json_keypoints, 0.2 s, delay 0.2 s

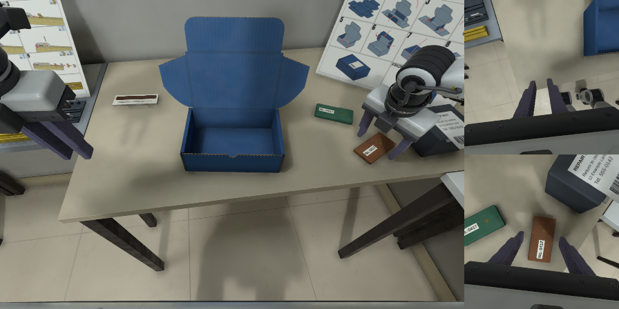R 522 -385 827, 18 -26 -95, -82 -57 0, 83. L 394 285 963, 13 0 -99, 3 -100 0, 26. Base. Head 0 54. Camera 143 0 1296, 59 0 -81, 0 -100 0
{"right": {"points": [501.3, -354.3, 941.2, 564.8, -355.9, 827.0, 480.1, -414.7, 827.4]}, "left": {"points": [378.0, 284.9, 1081.9, 394.5, 262.3, 963.0, 392.9, 308.3, 963.0]}, "base": [0.0, 0.0, 0.000], "head": [-0.001, 0.941]}

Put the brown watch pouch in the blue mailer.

{"right": {"points": [501.1, -354.5, 932.9, 564.6, -355.8, 818.8, 480.1, -415.0, 819.0]}, "left": {"points": [378.1, 284.9, 1081.9, 394.6, 262.3, 962.9, 393.0, 308.3, 962.9]}, "base": [0.1, 0.0, 0.000]}
